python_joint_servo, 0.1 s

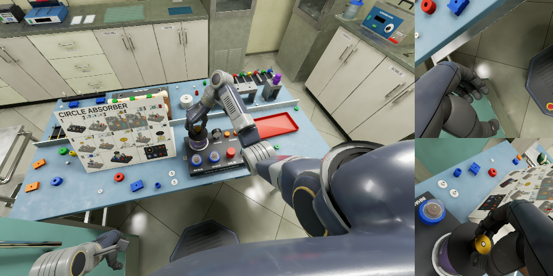R joints 11 43 -16 63 49 -103 -84, 521 -117 160, 0 0 -100, -13 99 0, 23, tips 16 28 124, 24 65 126, 6 66 125, -10 42 56, -22 41 51. L joints -26 -51 26 133 19 -76 7, 157 252 93, -47 0 -88, -88 0 47, 40, tips 15 -19 124, 21 -74 125, 4 -74 126, -12 -75 122, -27 -77 109. Torso joints 739. Base. Head -18 56. Camera 99 -22 738, 53 -17 -83, -31 -95 0
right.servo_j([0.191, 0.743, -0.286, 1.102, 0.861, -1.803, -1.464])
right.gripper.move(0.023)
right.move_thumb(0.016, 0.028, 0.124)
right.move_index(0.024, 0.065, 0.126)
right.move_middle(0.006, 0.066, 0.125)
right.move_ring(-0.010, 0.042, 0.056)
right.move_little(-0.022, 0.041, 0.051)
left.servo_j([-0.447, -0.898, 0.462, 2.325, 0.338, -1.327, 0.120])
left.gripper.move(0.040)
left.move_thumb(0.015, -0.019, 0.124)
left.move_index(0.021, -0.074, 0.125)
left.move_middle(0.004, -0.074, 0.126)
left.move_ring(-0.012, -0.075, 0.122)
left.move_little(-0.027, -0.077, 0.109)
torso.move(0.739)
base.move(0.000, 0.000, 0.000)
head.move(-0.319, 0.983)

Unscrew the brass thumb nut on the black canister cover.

right.servo_j([0.157, 0.873, -0.350, 0.899, 0.911, -1.906, -1.748])
right.gripper.move(0.008)
right.move_thumb(0.016, 0.035, 0.122)
right.move_index(0.023, 0.061, 0.125)
right.move_middle(0.006, 0.063, 0.124)
right.move_ring(-0.011, 0.042, 0.057)
right.move_little(-0.021, 0.041, 0.051)
left.servo_j([-0.446, -0.901, 0.462, 2.326, 0.338, -1.326, 0.120])
left.move_thumb(0.015, -0.019, 0.125)
left.move_index(0.021, -0.074, 0.126)
